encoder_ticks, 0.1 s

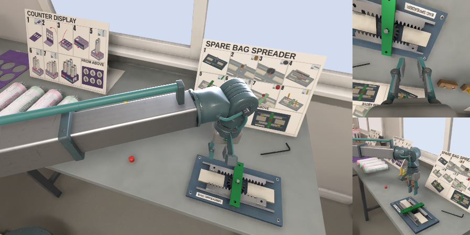R joints 58 92 220 217 0 -92 -74, 524 -762 91, 0 0 -100, -28 96 0, 30. Torso joints 591. Base. Camera 178 -721 617, 64 18 -75, 29 -96 2
2709,3099,220,217,2047,998,1202,30,591,0,0,2048

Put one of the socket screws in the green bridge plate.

2663,3100,207,204,2047,997,1106,30,591,0,0,2048
